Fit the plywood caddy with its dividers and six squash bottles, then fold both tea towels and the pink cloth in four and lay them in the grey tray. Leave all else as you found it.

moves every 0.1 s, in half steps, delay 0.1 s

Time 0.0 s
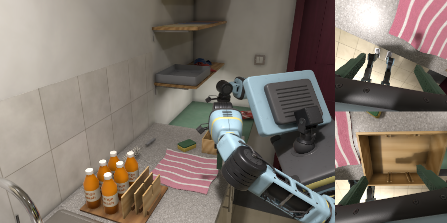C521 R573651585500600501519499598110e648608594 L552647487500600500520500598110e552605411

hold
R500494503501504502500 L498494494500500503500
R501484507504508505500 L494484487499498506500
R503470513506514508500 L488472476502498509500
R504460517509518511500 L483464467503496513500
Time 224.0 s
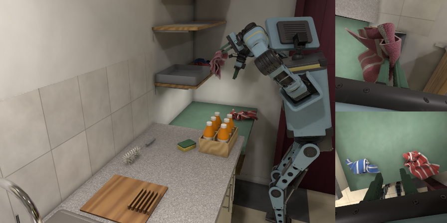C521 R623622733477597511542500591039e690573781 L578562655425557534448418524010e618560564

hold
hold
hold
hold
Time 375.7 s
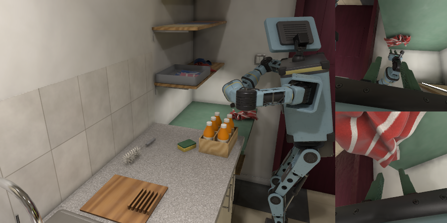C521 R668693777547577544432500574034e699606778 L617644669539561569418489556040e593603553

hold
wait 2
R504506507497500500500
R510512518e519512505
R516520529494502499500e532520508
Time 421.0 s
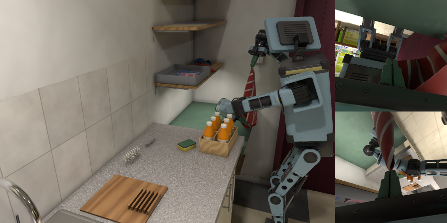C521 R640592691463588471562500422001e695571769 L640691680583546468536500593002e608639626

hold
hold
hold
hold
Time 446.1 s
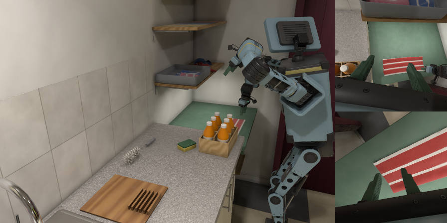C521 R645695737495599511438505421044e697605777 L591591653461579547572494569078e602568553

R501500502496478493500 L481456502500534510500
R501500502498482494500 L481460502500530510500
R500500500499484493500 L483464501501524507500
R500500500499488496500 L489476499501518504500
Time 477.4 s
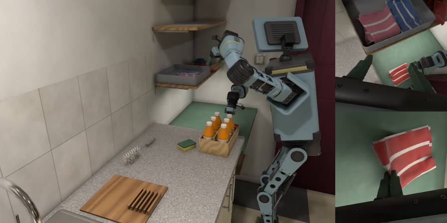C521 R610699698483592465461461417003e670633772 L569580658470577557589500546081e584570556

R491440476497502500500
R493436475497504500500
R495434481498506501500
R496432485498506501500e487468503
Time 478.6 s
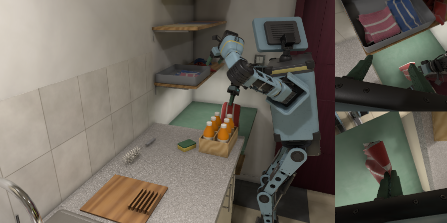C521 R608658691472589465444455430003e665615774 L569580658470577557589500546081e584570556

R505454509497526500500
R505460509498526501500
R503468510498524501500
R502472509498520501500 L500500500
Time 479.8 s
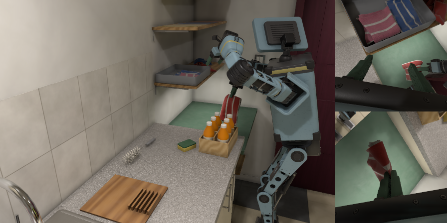C521 R610647694463588471430453446003e666609776 L569580658470577557589500546081e584570556

hold
hold
hold
hold
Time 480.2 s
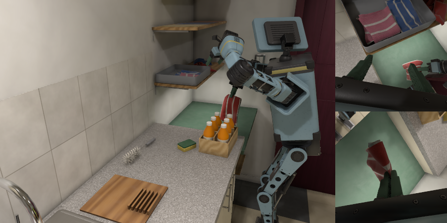C521 R610647694463588471430453446003e666609776 L569580658470577557589500546081e584570556

hold
hold
hold
hold
R495490504498506501500
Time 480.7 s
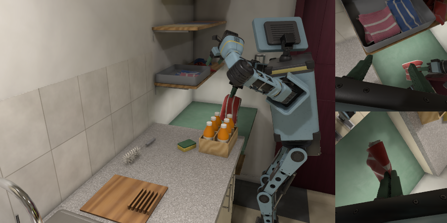C521 R610647694463588471430453446003e666609776 L569580658470577557589500546081e584570556

R494478508498512501500
R490466513500520500500
R487458516500524500500
R484450518500528503500
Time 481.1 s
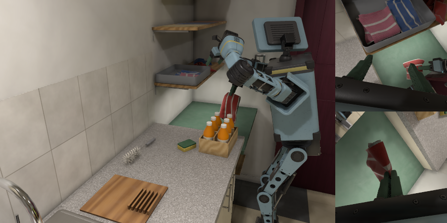C521 R608641696460588475425453454003e666606776 L569580658470577557589500546081e584570556

R484446521500530503500
R484446521500532500500
R485446520500532500500
R484446518498532501500e494458492
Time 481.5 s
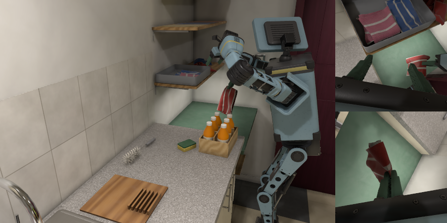C521 R604630700454588485417452472003e664598774 L569580658470577557589500546081e584570556

R484446521498532501500
R484444521500530503500
R484444521500530503500
R484436521501530504500
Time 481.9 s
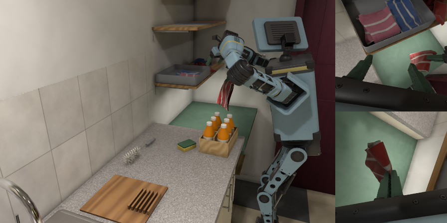C521 R601618704450587495414450492003e663590772 L569580658470577557589500546081e584570556

R481430521502530509500
R479422522503528513500
R478418523503528516500
R478416523501528514500
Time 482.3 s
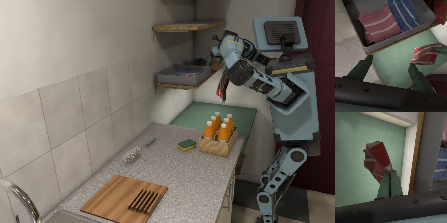C521 R597602709445583508418444510003e661581769 L569580658470577557589500546081e584570556

R476418522503528513500
R476418522504528515500e499450477
R476420522504526517500e509438472
R477422519506518521500e519440479
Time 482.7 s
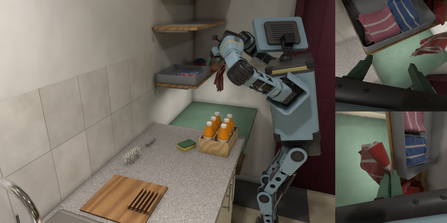C521 R592584714439576521428435524003e661570763 L569580658470577557589500546081e584570556

R476426515509510524500e518458488
R476428515510506528500
R476428512512504531500
R475434510512504531500
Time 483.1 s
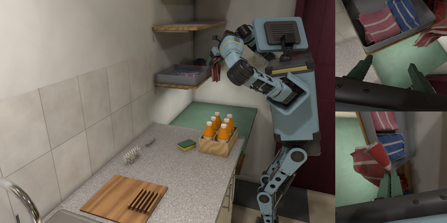C521 R587568718428562531443422525003e664562761 L569580658470576557589500546081e584570556

R475436507511502530500
R475444505513502528500
R475454505514500530500
R474462503514500530500
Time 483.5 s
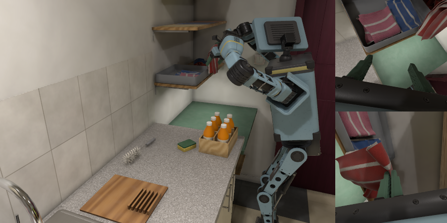C521 R581556719418543537461410517003e664560759 L569580658470577557589500546081e584570556

R474468503513500528500
R470470501511500530500
R464474503511500530500
R445486506509500521500
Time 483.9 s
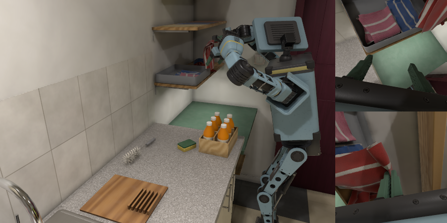C521 R575548720411521540481402509003e663562759 L569580658470577557589500546081e584570556

R424498511506500513500
R413506514505500509500
R413510517504500507500
R415514523
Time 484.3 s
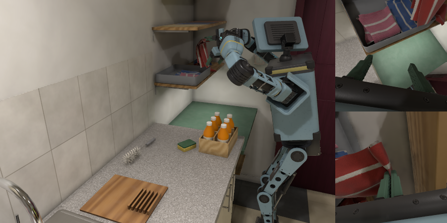C521 R559548722409510541490401504003e655566755 L569580658470577557589500546081e584570556

R416516527
R417520531
R418520533
R418520533e470516473
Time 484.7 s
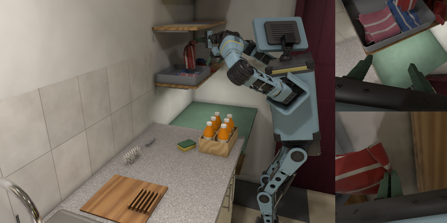C521 R541551729409509541492400504003e647571751 L569580658470577557589500546081e584570556

R420518532
R430514528499500498500
R442514527
R458508518
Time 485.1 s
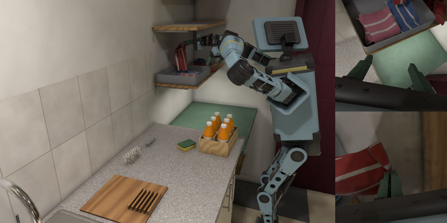C521 R525555735410510541491401504003e640574743 L569580658470577557589500546081e584570556

R472508513
R488504507
R497500503
hold
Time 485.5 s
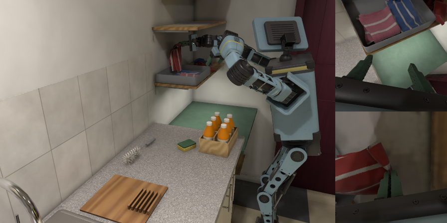C521 R520556738409510541491401504003e638575741 L569580658470577557589500546081e584570556

hold
hold
hold
hold
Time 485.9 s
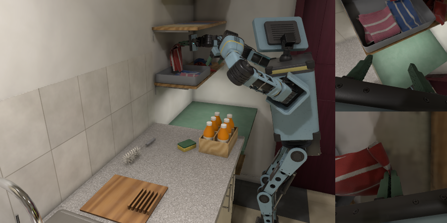C521 R520556738409510541491401504003e638575741 L569580658470577557589500546081e584570556

R500498500
hold
hold
hold
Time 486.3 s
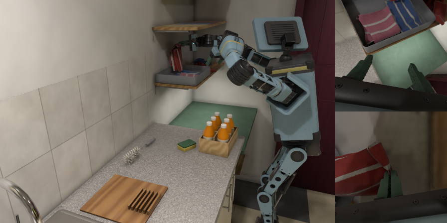C521 R520556738409510541491401504003e638575740 L569580658470577557589500546081e584570556

hold
hold
hold
hold
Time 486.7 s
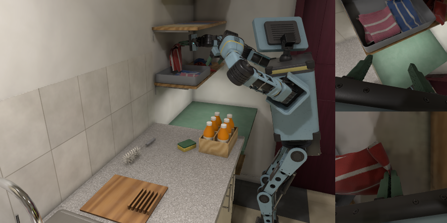C521 R520556738409510541491401504003e638575740 L569580658470577557589500546081e584570556

hold
hold
hold
hold
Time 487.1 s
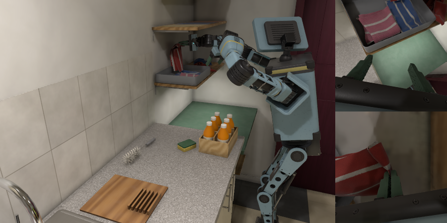C521 R520556738409510541491401504003e638575740 L569580658470577557589500546081e584570556

hold
hold
hold
hold
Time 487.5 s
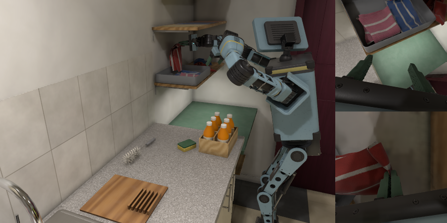C521 R520556738409510541491401504003e638575740 L569580658470577557589500546081e584570556

hold
hold
hold
hold
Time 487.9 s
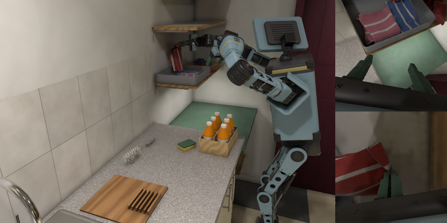C521 R520556738409510541491401504003e638575740 L569580658470577557589500546081e584570556

hold
hold
hold
hold
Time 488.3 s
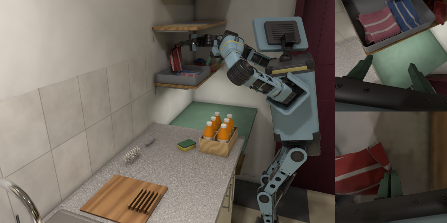C521 R520556738409510541491401504003e638575740 L569580658470577557589500546081e584570556

hold
hold
hold
hold
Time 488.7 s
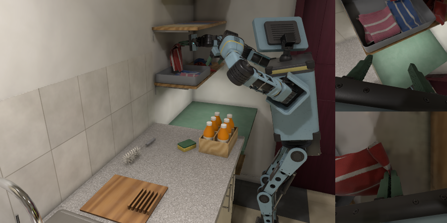C521 R520556738409510541491401504003e638575740 L569580658470577557589500546081e584570556

hold
hold
hold
hold
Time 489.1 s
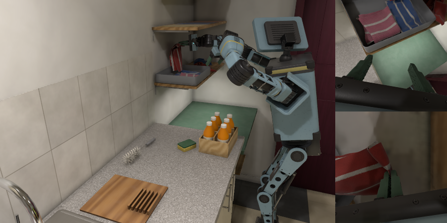C521 R520556738409510541491401504003e638575740 L569580658470577557589500546081e584570556

hold
hold
R491502505499500498500
R484506508
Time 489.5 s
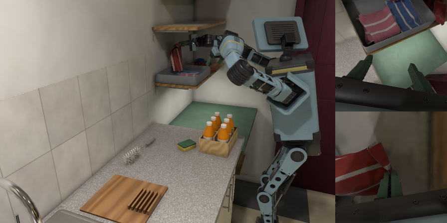C521 R520556738409510541491401504003e637575740 L569580658470577557589500546081e584570556

R482510507500498497500
R485512504499498496500
R493512504498500494500
R498516501498500494500
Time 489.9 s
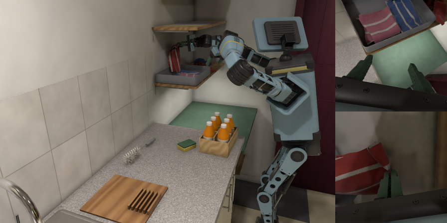C521 R516558740410514540488401505003e636576737 L569580658470577557589500546081e584570556

R506522498498500494500
R511528494495500491500
R518526493495500491500
R524522491495500491500
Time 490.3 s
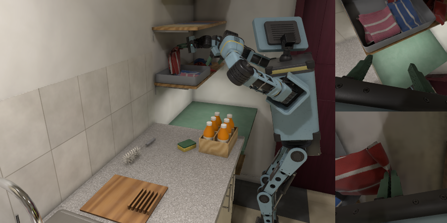C521 R518563739410520540482402508003e636577740 L569580658470577557589500546081e584570556

R533522486494500489500
R542520482496500488500e519488526
R545520479496500488500
R545522482493500485500
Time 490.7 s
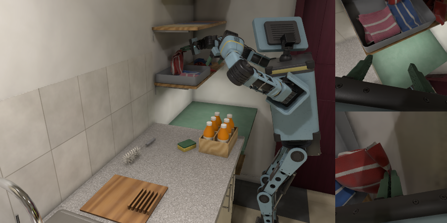C521 R525568735412528539475404511003e640576745 L569580658470577557589500546081e584570556

R540520483492500481500
R539522481492500478500
R537524482491500476500
R539526484488500476500
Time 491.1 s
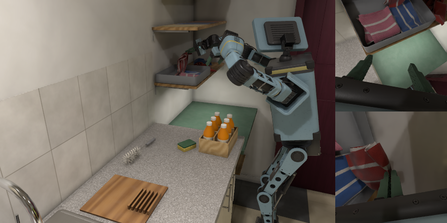C521 R534573731417542537462409517003e643574748 L569580658470577557589500546081e584570556

R537528485488500476500
R536530484490500475500
R533530483490500475500
R533532483488500476500
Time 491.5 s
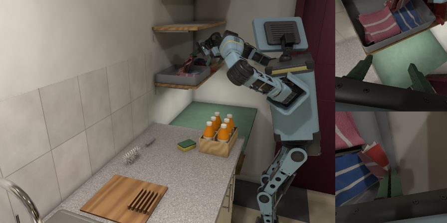C521 R542579728426559533446419524003e643574748 L569580658470577557589500546081e584570556

R531534485489500478500
R531534488491500476500e502498499
R530536489491500476500
R527534489491500479500
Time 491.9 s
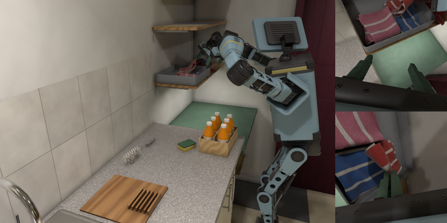C521 R549586725437572528434431529003e643574748 L569580658470576557589500546081e584570556

R524540488491500479500
R522534489491500479500
R521534491491500479500
R519534492491500479500
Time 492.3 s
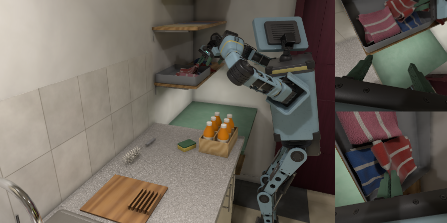C521 R554594723449583523424444534003e642577748 L569580658470577557589500546081e584570556

R515532493491500479500
R511530494491500479500
R507526496493500482500
R506522498494500487500
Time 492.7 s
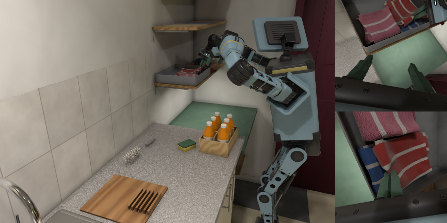C521 R557600721462591517417458537003e640579746 L569580658470577557589500546081e584570556

R504518499494500489500
R502516499495500491500
R500510500
hold
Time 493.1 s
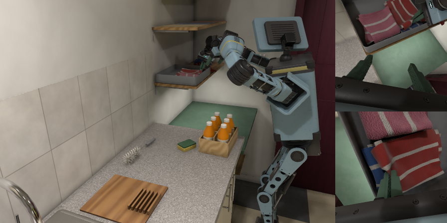C521 R558604721469594514414466538003e639580745 L569580658470577557589500546081e584570556

hold
hold
R500498500500500500511
R500496500500500500520
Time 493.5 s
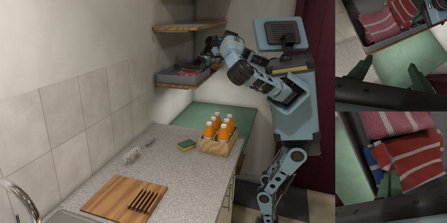C521 R558604721469594514414466538012e639580745 L569580658470577557589500546081e584570556

R502494499
R503492497500500500505
R504486499501500502500
R504482499503500503503
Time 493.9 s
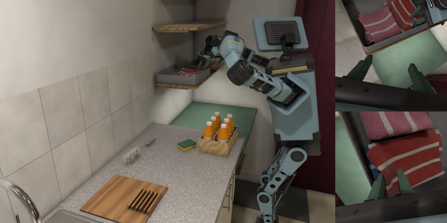C521 R558602721468594514414465538028e639580745 L569580658470577557589500546081e584570556

R504476499504500507500
R503470497504500512503e512482508
R504464499507500518500e516478513
R506464498508502519504
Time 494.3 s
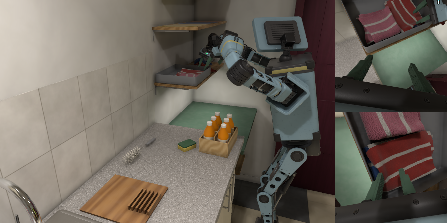C521 R559596720461590518418457537034e641576747 L569580658470577557589500546081e584570556

R511462494509500521500
R515464493509500521507
R525466490508500519500
R535470487506500513510
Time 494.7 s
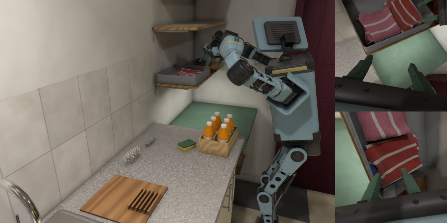C521 R563588719447582523425442534045e646573751 L569580658470577557589500546081e584570556

R546478481504500507500
R554482477501500502510
R552490475
R548494479499500498505e518484509
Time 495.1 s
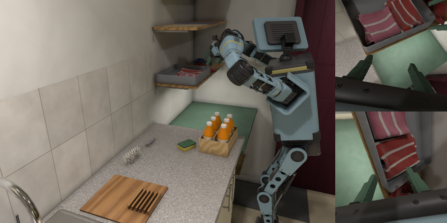C521 R573585714445580525427440533065e649571754 L569580658470576557589500546081e584570556

R536496484e513488507
R525496490
R513500494
hold
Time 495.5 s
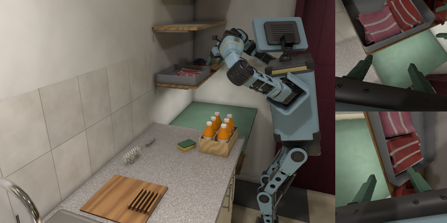C521 R579584711445580524427440533070e651569755 L569580658470577557589500546081e584570556

hold
hold
R510510500502500499505 L508508494500500500503
R523518497500500497516 L516514487500500500511
R536526494497500497500e521494516 L525522480
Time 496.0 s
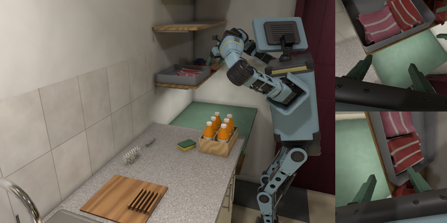C521 R581585711446580525427440533080e652570756 L570581657470577557589500546090e584571555

R545530492496500495512e528488518 L531526475500500500509
R553536493498500494500e524498519 L537530470
R555542491496500493508e516510520 L537534470500500500506
R548538492498500494500 L534530472
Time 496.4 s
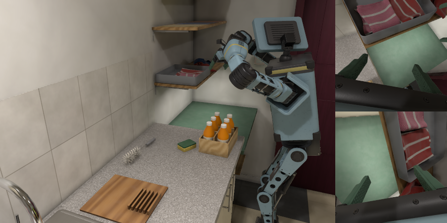C521 R591592709448582523425443534105e657569760 L577587651470576557589500547106e587574547

R542532494498500494504 L528528477499500498503
R530520496499500496500 L522520482
R520514496499500496500 L514514489
R509508498 L508506494
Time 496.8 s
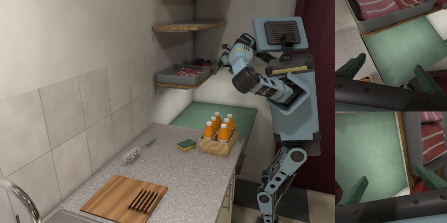C521 R599598708451584522423446535110e659571762 L583592646470576557588500547110e588577543

R503504500
hold
R500500500
hold
